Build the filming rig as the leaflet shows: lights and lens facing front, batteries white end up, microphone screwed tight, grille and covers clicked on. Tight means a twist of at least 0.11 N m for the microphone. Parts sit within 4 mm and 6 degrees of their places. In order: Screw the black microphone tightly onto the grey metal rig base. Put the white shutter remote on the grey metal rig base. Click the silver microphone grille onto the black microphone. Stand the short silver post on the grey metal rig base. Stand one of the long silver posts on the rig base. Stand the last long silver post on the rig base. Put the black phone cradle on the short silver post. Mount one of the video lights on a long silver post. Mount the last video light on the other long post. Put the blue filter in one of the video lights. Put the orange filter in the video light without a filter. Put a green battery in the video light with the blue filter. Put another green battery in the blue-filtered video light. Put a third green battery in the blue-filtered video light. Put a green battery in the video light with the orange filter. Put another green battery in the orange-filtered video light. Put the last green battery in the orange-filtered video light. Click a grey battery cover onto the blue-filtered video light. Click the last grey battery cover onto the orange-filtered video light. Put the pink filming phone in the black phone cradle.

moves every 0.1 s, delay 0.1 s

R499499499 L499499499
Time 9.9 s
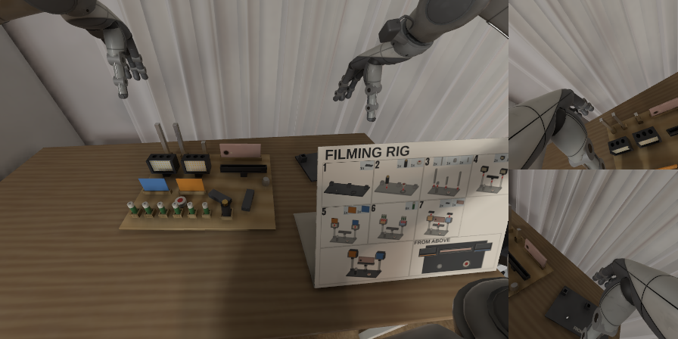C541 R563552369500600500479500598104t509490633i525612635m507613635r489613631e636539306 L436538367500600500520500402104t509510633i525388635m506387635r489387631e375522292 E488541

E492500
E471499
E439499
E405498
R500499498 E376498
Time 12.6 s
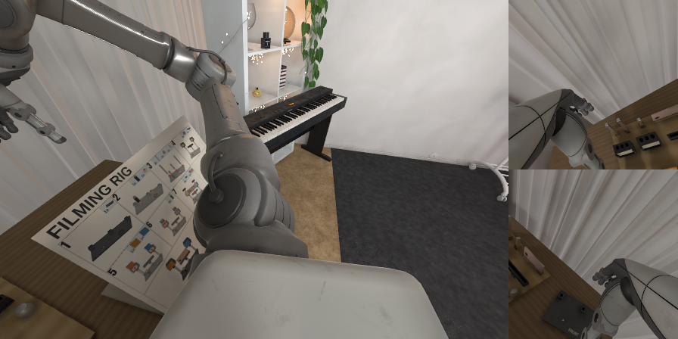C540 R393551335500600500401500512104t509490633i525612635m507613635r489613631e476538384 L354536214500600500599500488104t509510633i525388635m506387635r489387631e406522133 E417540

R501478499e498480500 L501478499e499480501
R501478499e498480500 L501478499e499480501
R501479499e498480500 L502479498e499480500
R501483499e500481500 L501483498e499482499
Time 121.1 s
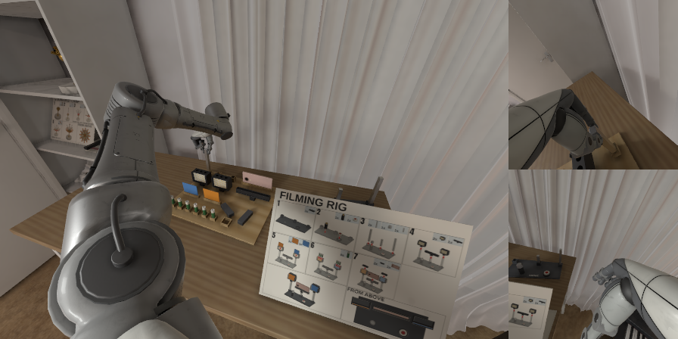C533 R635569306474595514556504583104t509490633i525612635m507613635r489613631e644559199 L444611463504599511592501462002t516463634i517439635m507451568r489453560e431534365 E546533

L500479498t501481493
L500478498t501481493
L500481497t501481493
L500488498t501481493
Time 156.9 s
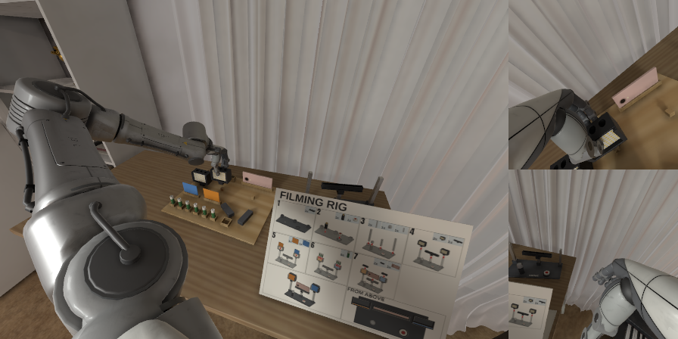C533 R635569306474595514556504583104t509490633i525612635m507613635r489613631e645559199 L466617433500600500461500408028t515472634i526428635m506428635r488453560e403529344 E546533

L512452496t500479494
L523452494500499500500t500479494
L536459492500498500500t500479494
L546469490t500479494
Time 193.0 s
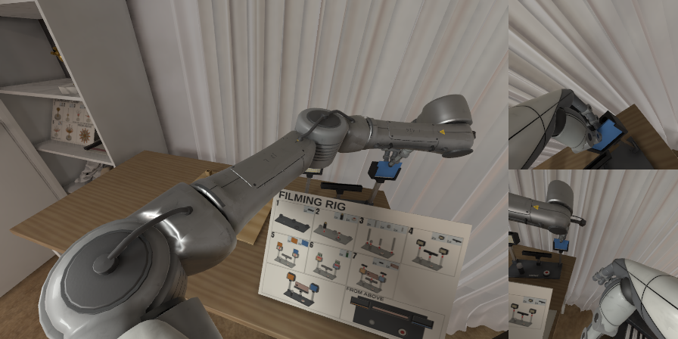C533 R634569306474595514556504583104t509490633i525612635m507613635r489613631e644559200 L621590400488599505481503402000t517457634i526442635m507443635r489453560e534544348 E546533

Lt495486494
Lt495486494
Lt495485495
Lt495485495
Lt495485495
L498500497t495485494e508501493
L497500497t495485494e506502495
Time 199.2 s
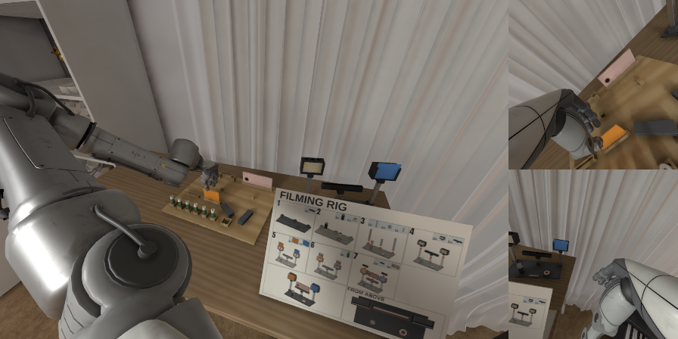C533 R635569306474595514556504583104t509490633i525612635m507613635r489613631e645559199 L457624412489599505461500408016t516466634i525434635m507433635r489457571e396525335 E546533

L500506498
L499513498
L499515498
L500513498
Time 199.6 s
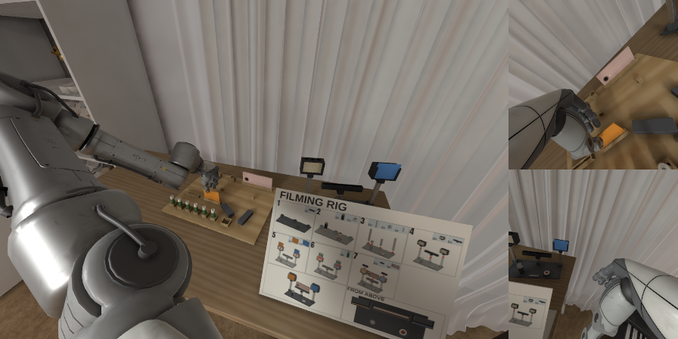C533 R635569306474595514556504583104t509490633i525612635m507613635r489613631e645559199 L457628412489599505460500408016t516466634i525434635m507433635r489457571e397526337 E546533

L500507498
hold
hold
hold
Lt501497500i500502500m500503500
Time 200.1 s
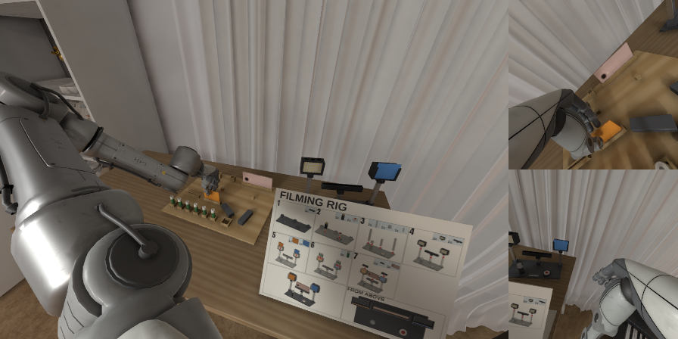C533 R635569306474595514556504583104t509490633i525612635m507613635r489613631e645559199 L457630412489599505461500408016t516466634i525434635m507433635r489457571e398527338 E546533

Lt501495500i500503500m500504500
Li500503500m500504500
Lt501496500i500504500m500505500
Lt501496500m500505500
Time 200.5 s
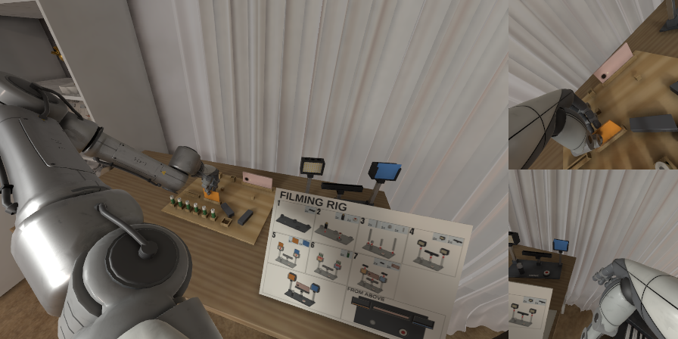C533 R635569306474595514556504583104t509490633i525612635m507613635r489613631e645559199 L457630412489599505461500408006t517461634i525437635m507438635r489457571e398527338 E546533

Li500504500m500505500
Lt501496500i500504500m500505500
Lt500501500i500504500m501500500
Li500504500m500499499
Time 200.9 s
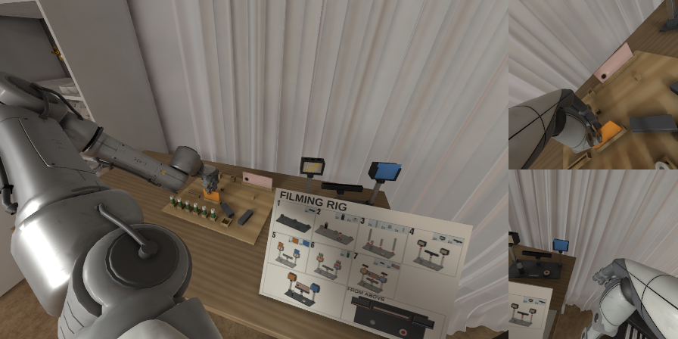C533 R635569306474595514556504583104t509490633i525612635m507613635r489613631e645559199 L457630412489599505460500408001t517459635i526441635m507442636r489457571e398527338 E546533

Lt501493498i499501499m500504498
Lt502485495i499503498m499507497r500500497
Lt502481493i498505497m499509496
Lt502483494i499507497r500500497
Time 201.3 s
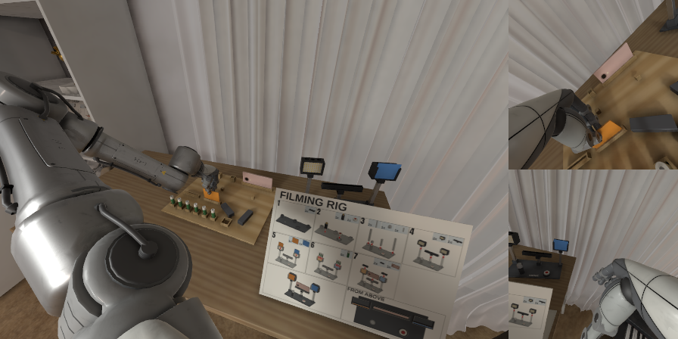C533 R635569306474595514556504583104t509490633i525612635m507613635r489613631e645559199 L457630412489599505460500408000t517457634i525442635m507443635r489457569e398527338 E546533

Lt501484494r500500497
Lt501484494r500500497
Lt501484494r500500497
Lt501484494m499509496r500499497
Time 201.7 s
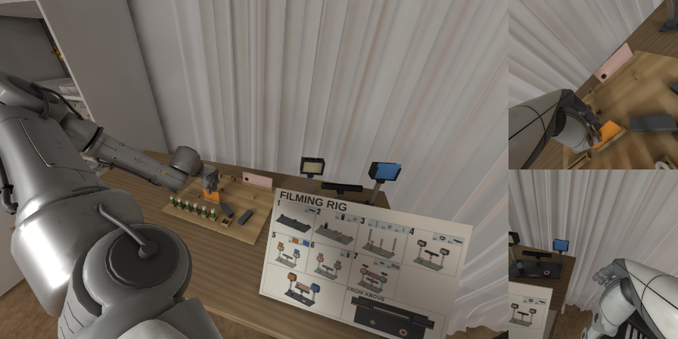C533 R635569306474595514556504583104t509490633i525612635m507613635r489613631e645559199 L457630412489599505460500408000t517457634i526443635m507443635r489457565e398527338 E546533

Lt501484494r500499497
Lt501484494
Lt501484494r500499498
Lt501484494
Lt501484494r500499499
Lt501484494r500499499
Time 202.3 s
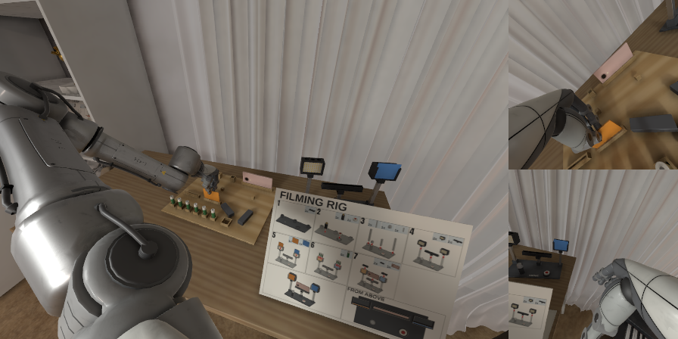C533 R635569306474595514556504583104t509490633i525612635m507613635r489613631e645559199 L457630412489599505460500408000t517457634i526443635m506443635r489454561e398527338 E546533

Lt501484494
L500495499t501484494
L500489499t501484494m500509495
L500483498t501484494
L500481498t501484494
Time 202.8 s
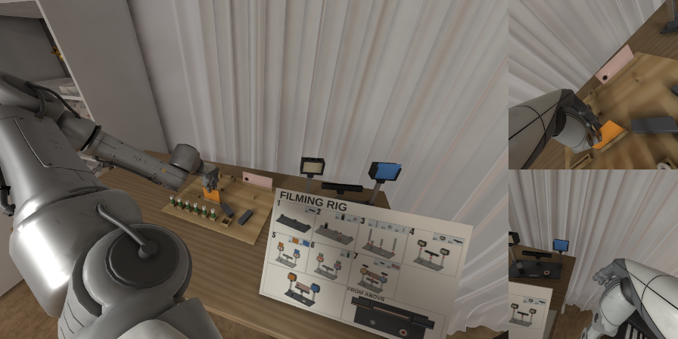C533 R635569306474595514556504583104t509490633i525612635m507613635r489613631e645559199 L457627412489599505461500408000t517457634i526443635m507443635r489454560e397526336 E546533

L500485498t501484494
L500492498t501484494
Lt501484494
Lt501484494
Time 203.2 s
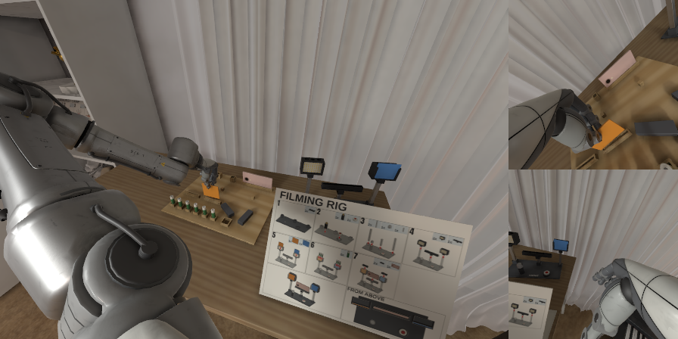C533 R635569306474595514556504583104t509490633i525612635m507613635r489613631e645559199 L457623412489599505461500408000t517457634i526442635m508443635r489454560e396524334 E546533

Lt501484494
L500495499t501484494
L500487499t501484494e498504500
L502475498t501484494e497501496
L506463498t501484494
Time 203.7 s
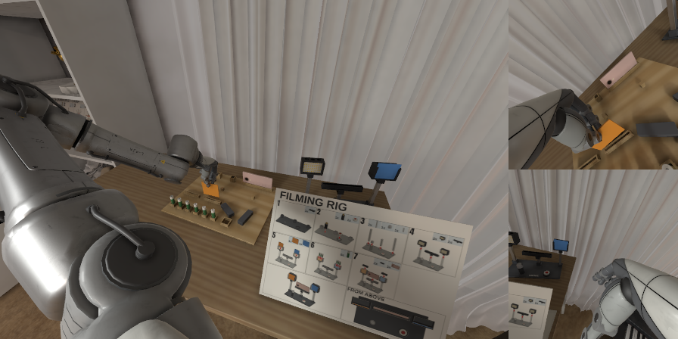C533 R635569306474595514556504583104t509490633i525612635m507613635r489613631e645559199 L457618412489599505461500408000t517457634i526442635m508443635r489454560e394524332 E546533

L514458498500499500500t501484494
L527456498500498499500t501484494
L539461498499498499500t501484494
L547469497499497499500t501484494
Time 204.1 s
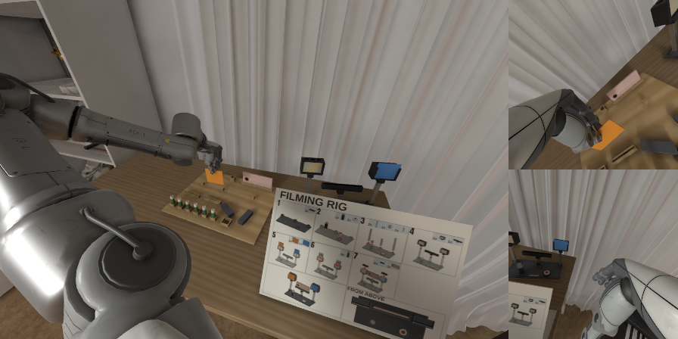C533 R635569306474596514556504583104t509490633i525612635m507613635r489613631e645559200 L467601412490599504462500407000t517457634i526442635m508443635r489454560e395523332 E546533

L551476497500497499500t501484494
L553480497500497499500t501484494
L553480497500496499500t501484494
L554481497500496499500t501484494
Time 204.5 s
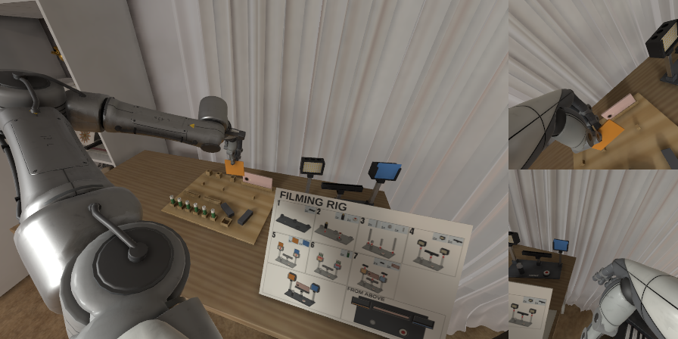C533 R635569306474596514556504583104t509490633i525612635m507613635r489613631e645559199 L486593411491600503466500406000t517457634i526442635m508443635r489454560e401525341 E546533

L554481497500496499500t501484494m498509495
L553481497500496498500t501484494
L553481497500496498500t501484494e546505533
L553481497501496499500t501484494
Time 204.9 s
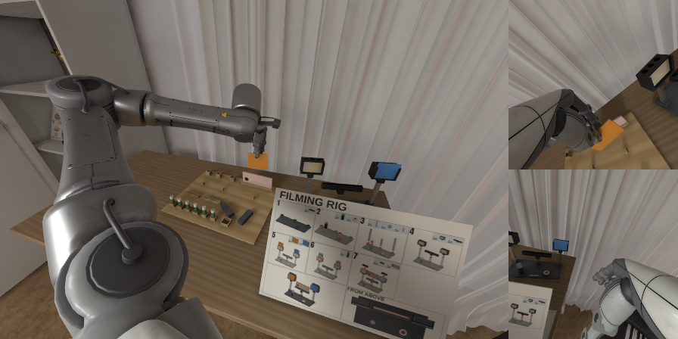C533 R635569306474596514556504583104t509490633i525612635m507613635r489613631e644559199 L511584410494600502473500404000t517457634i526442635m506444635r489454560e420529358 E546533

L554480497501497499500t501484494
L553481496500497499500t501484494
L553481497500497498500t501484494
L553481497500497498500t501484494
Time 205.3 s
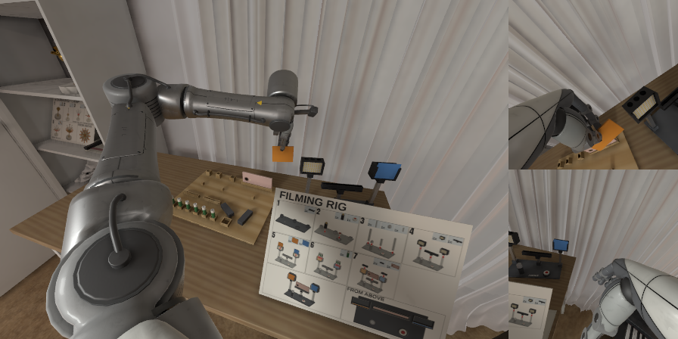C533 R635569306474596514556504583104t509490633i525612635m507613635r489613631e644559199 L533577409495600502478500402000t517457634i526442635m506444635r489454560e440530368 E546533

L552483496501497499500t501484494e555498513
L551486496501497499500t501484494
L543495496t501484494
L529508497t501484494
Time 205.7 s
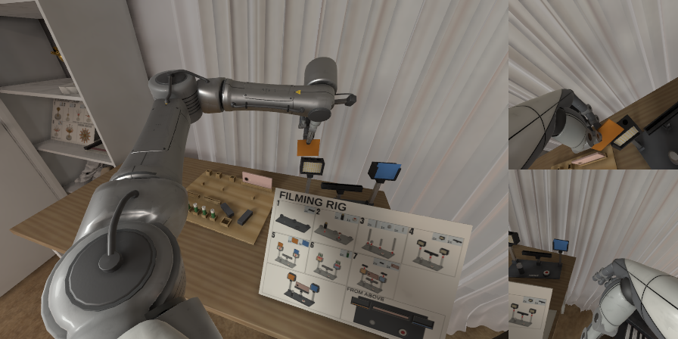C533 R635569306474596514556504583104t509490633i525612635m507613635r489613631e644559199 L554572409496600501482500402000t517457634i526442635m506444635r489454560e460529372 E546533

L514514498t501484494
L504512499t501484494
L500507498t500484494
Lt500485494
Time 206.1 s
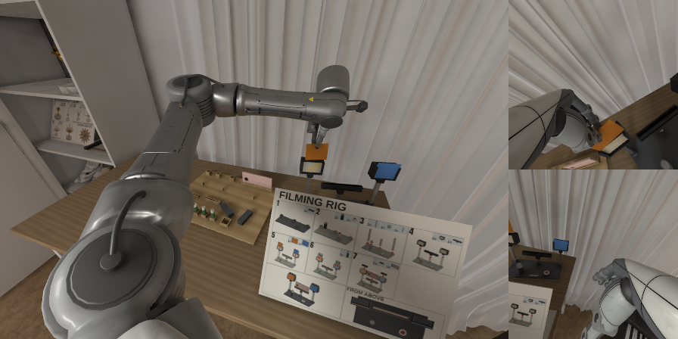C533 R634569306474596514556504583104t509490633i525612635m507613635r489613631e644559199 L557577409496600502482501402000t517457634i526442635m506444635r489454560e464531372 E546533

Lt500485494
Lt500484494
Lt500484495
L499500498500500499500t500484495
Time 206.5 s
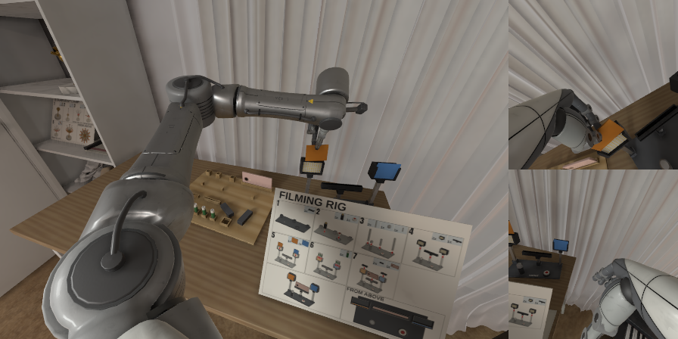C533 R634569306474595514556504583104t509490633i525612635m507613635r489613631e644559199 L557577409497600502482501402000t517457634i526442635m506444635r489454560e464531372 E546533

L498501498500502498500t500484494
L498502499500503498500t500484494
L499503499t500484494
L500503500t500485494i498507497
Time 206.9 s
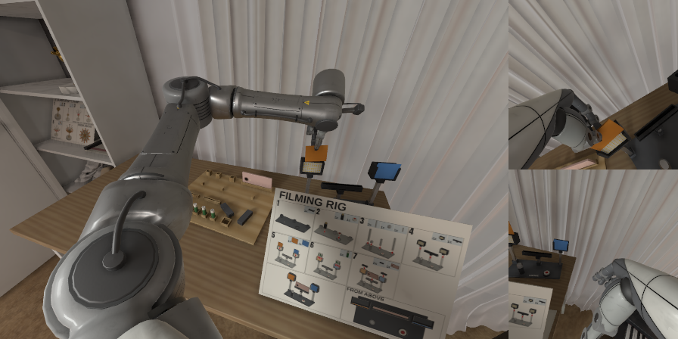C533 R634569306474596514556504583104t509490633i525612635m507613635r489613631e644559199 L557578409499600502479501402000t517457634i526442635m506444635r489454560e462532372 E546533

L500502501t500485494
L498500501t500485494
L496499500t500485494
L494499499t500485494
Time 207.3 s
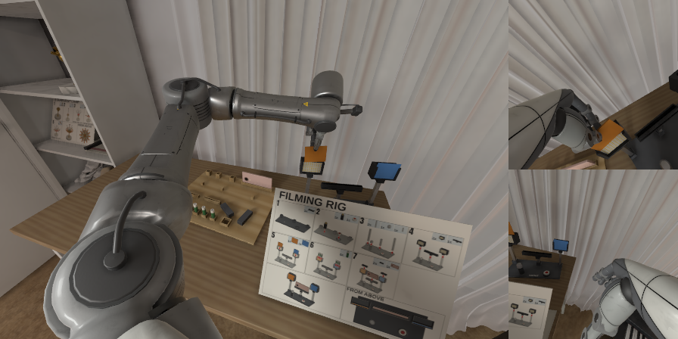C533 R634569306474595514556504583104t509490633i525612635m507613635r489613631e644559199 L556579410499600502479501402000t517457634i526442635m506444635r489454560e461532372 E546533

L494500499t500485494
L498501498501500501500t499484495
L501501498501500503500t499484495
L503502497501500504500t499484495
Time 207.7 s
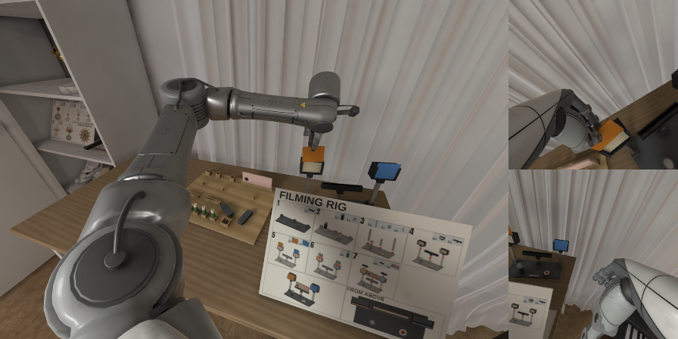C533 R635569306474596514556504583104t509490633i525612635m507613635r489613631e644559199 L555579410497600502479502402000t517457634i526442635m506444635r489454560e461533372 E546533

L503503497500500504500t499484494
L504504497500500504500t499485494
L504503497501500505500t499485494
L503501497501500505500t499485494
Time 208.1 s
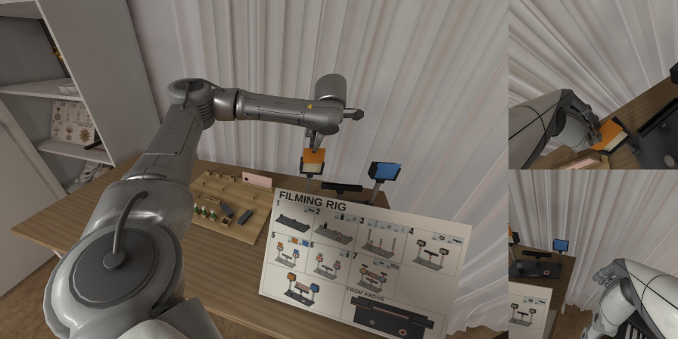C533 R634569306474596514556504583104t509490633i525612635m507613635r489613631e644559199 L556581409491600503479501402000t517457634i526442635m506444634r489454560e465533373 E546533

Lt499485494
Lt499485494
Lt499485494
Lt499485494
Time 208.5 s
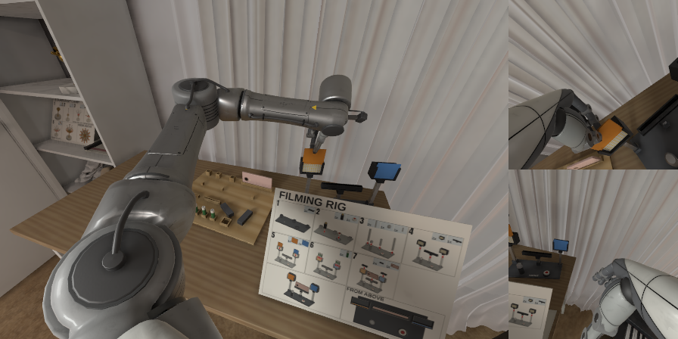C533 R634569306474595514556504583104t509490633i525612635m507613635r489613631e644559199 L557581409488599503479501402000t517457634i526442635m506444634r489454560e466533373 E546533

Lt499485495
L501501498t498485495
L501507498500501500500t498485495
L500513498t498484494
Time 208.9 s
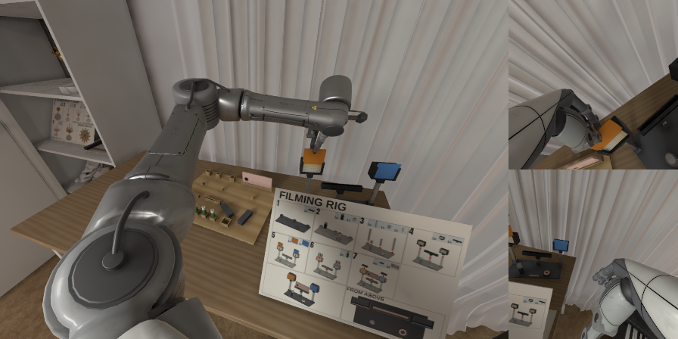C533 R634569306474595514556504583104t509490633i525612635m507613635r489613631e644559199 L557582409488599503479501402000t517457634i526442635m506444634r489454560e467533373 E546533

L500517498500501500500t498484494
L500518498t498484494e504508502
L500515498t498484494
L500510498t498484494
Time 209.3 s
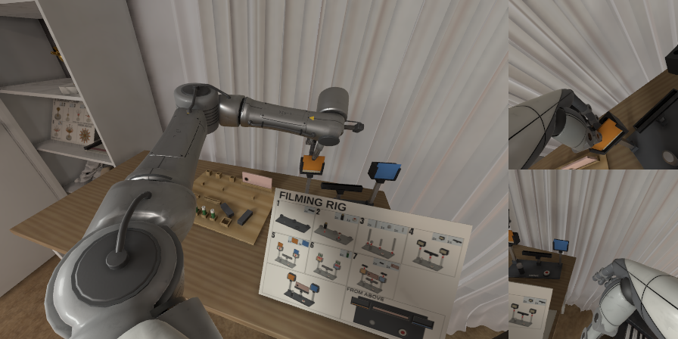C533 R634569306474595514556504583104t509490633i525612635m507613635r489613631e644559199 L557590409488599503478500403000t517457634i526442635m506444634r489454560e466536373 E546533

Lt498485494
Lt498485494
Lt498485494
Lt498485494
Lt498485495
Lt498487496i498506498m500507497
Lt499494498i499503499m500503498
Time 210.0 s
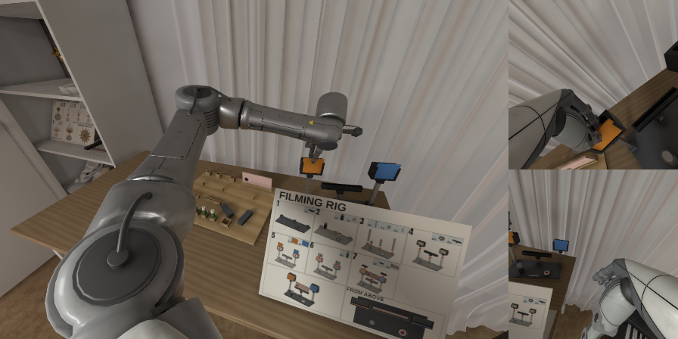C533 R634569306474595514556504583104t509490633i525612635m507613635r489613631e644559199 L557591409488599503477500403000t517457634i526442635m506444634r489454560e466537374 E546533

L500498498t500500499i501500500m500499500
L500496498t500501500i501500500
L500495498i500499500m500499500
L499491498t500501500i500499500
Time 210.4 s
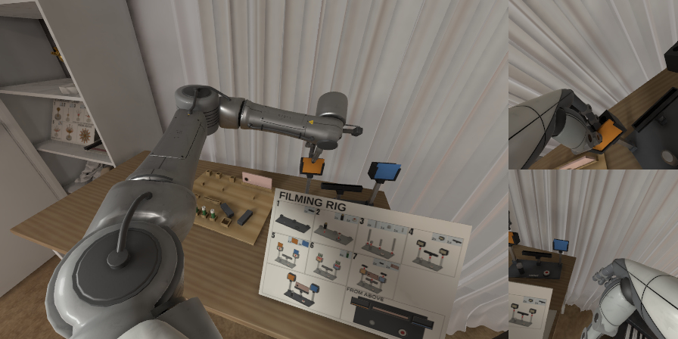C533 R634569306474595514556504583104t509490633i525612635m507613635r489613631e644559199 L557590409488599503477500403001t517459634i526441635m506442635r489454560e466536373 E546533

L499485498t500502500i500497500m500498500
L500482498t499505500i500495500m500494500r500501502
L500483499i500495500m500494500r500501506
L500488499m500495500r500503507
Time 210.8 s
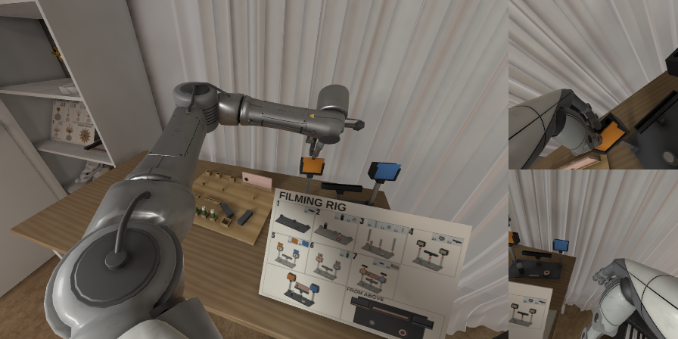C533 R634569306474595514556504583104t509490633i525612635m507613635r489613631e644559199 L557585409489599503477500403009t516463634i526437635m506438635r489455561e466534373 E546533

Lr500502507
Lm501499501r500501505
hold
hold
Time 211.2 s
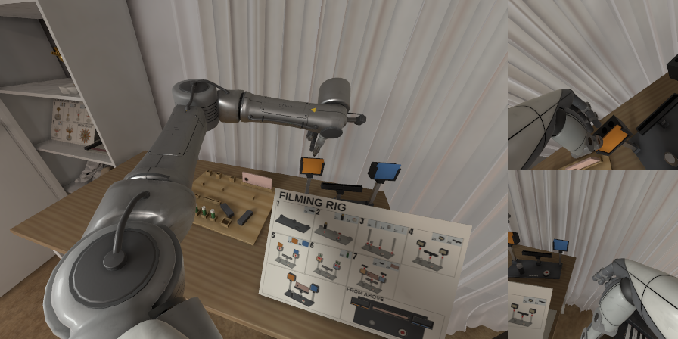C533 R634569306474595514556504583104t509490633i525612635m507613635r489613631e644559199 L557583409488599503477500403013t516464634i526435635m507435635r489457570e466533373 E546533

Lr500500501
hold
L500500497
hold
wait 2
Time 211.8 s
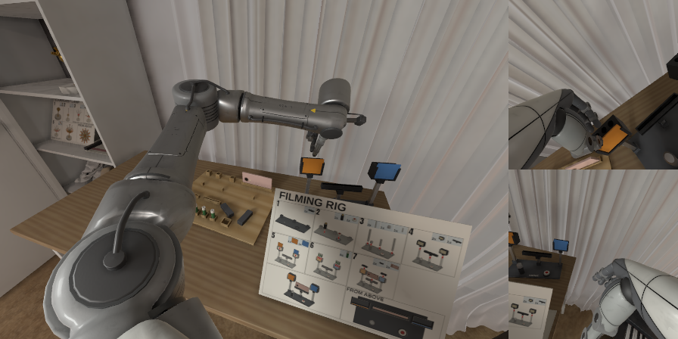C533 R634569306474595514556504583104t509490633i525612635m507613635r489613631e644559199 L557583409488599503477500403014t516465634i526435635m507435636r489457571e466533373 E546533

Lt500501500i500498501
Lt498508502i499489503m499504496
Lt496523503i499473504m498518478
Lt495534501i493463500m499520458
Lt494535497i493468496m500508457
Lm501501475
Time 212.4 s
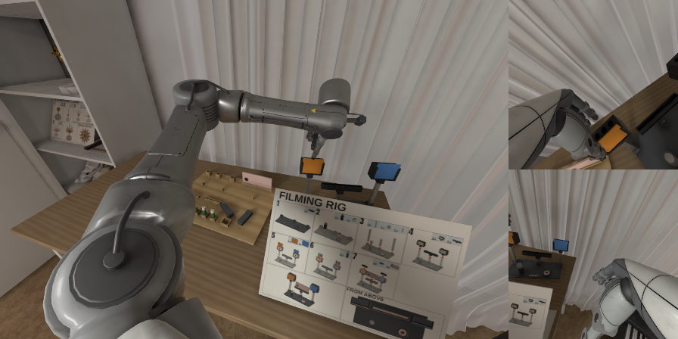C533 R634569306474595514556504583104t509490633i525612635m507613635r489613631e644559199 L557583409488599503477500403050t511494637i522400638m505455600r489457571e466533373 E546533

Li496493497m501500491
Lm501500494
hold
L497500498500501500500t501496501i499500500
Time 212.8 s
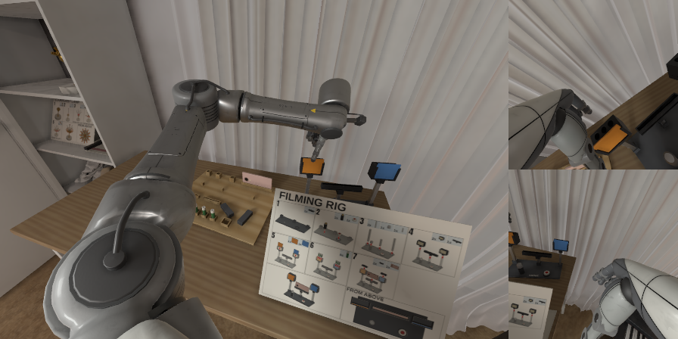C533 R634569306474595514556504583104t509490633i525612635m507613635r489613631e644559199 L557583409488599503477500403070t509510633i517392636m507454581r489457571e466533373 E546533

L489502496500504500500t501493501i500503500
L480504493500508500500t502490500i500506499
L469506491500513500500t502490500i500509500
L464508490500517500500t502491500i500509500
